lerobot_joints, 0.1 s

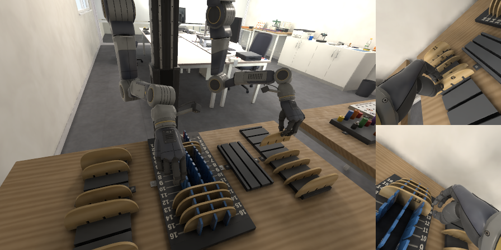R joints -7 16 -8 89 -15 -56 22, 580 -120 118, 24 0 -97, 97 -6 24, 14, tips 15 33 124, 24 61 126, 6 61 125, -10 40 62, -21 39 57. L joints 31 13 7 93 24 -75 -41, 473 386 96, 5 0 -100, -100 5 -5, 1, tips 15 -39 124, 24 -54 126, 6 -54 125, -9 -40 61, -21 -39 55. Torso joints 688. Base. Camera 877 -217 517, -76 30 -58, 33 94 6
{"right_j1.pos": -7.2, "right_j2.pos": 15.8, "right_j3.pos": -7.7, "right_j4.pos": 88.9, "right_j5.pos": -14.6, "right_j6.pos": -56.0, "right_j7.pos": 22.2, "right_grip.pos": 14, "right_thumb_x.pos": 14.7, "right_thumb_y.pos": 32.8, "right_thumb_z.pos": 124.1, "right_index_x.pos": 23.8, "right_index_y.pos": 61.3, "right_index_z.pos": 125.7, "right_middle_x.pos": 6.2, "right_middle_y.pos": 61.3, "right_middle_z.pos": 125.3, "right_ring_x.pos": -10.1, "right_ring_y.pos": 40.2, "right_ring_z.pos": 62.2, "right_little_x.pos": -21.4, "right_little_y.pos": 39.1, "right_little_z.pos": 57.4, "left_j1.pos": 30.6, "left_j2.pos": 13.3, "left_j3.pos": 6.8, "left_j4.pos": 92.9, "left_j5.pos": 24.0, "left_j6.pos": -74.8, "left_j7.pos": -40.5, "left_grip.pos": 1, "left_thumb_x.pos": 15.3, "left_thumb_y.pos": -38.6, "left_thumb_z.pos": 124.2, "left_index_x.pos": 24.1, "left_index_y.pos": -54.5, "left_index_z.pos": 125.6, "left_middle_x.pos": 5.7, "left_middle_y.pos": -54.3, "left_middle_z.pos": 125.3, "left_ring_x.pos": -9.5, "left_ring_y.pos": -40.3, "left_ring_z.pos": 60.9, "left_little_x.pos": -20.6, "left_little_y.pos": -39.2, "left_little_z.pos": 55.3, "t1.pos": 687.7, "forward.pos": 0.0, "left.pos": 0.0, "turn_left.pos": 0.0}

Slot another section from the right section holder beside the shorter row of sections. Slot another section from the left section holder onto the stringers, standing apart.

{"right_j1.pos": -3.7, "right_j2.pos": 13.5, "right_j3.pos": -6.2, "right_j4.pos": 92.6, "right_j5.pos": -10.1, "right_j6.pos": -58.4, "right_j7.pos": 15.5, "right_grip.pos": 14, "right_thumb_x.pos": 14.7, "right_thumb_y.pos": 33.1, "right_thumb_z.pos": 124.1, "right_index_x.pos": 23.7, "right_index_y.pos": 61.3, "right_index_z.pos": 125.8, "right_middle_x.pos": 6.3, "right_middle_y.pos": 61.3, "right_middle_z.pos": 125.3, "right_ring_x.pos": -10.2, "right_ring_y.pos": 40.1, "right_ring_z.pos": 63.5, "right_little_x.pos": -21.4, "right_little_y.pos": 39.1, "right_little_z.pos": 59.4, "left_j1.pos": 27.9, "left_j2.pos": 13.9, "left_j3.pos": 5.2, "left_j4.pos": 100.5, "left_j5.pos": 21.3, "left_j6.pos": -81.0, "left_j7.pos": -33.5, "left_grip.pos": 0, "left_thumb_x.pos": 17.2, "left_thumb_y.pos": -55.1, "left_thumb_z.pos": 117.9, "left_index_x.pos": 22.0, "left_index_y.pos": -45.3, "left_index_z.pos": 122.5, "left_middle_x.pos": 5.3, "left_middle_y.pos": -45.9, "left_middle_z.pos": 121.3, "left_ring_x.pos": -9.5, "left_ring_y.pos": -40.3, "left_ring_z.pos": 58.7, "left_little_x.pos": -20.5, "left_little_y.pos": -39.2, "left_little_z.pos": 53.8, "t1.pos": 687.7, "forward.pos": 0.0, "left.pos": 0.0, "turn_left.pos": 0.0}
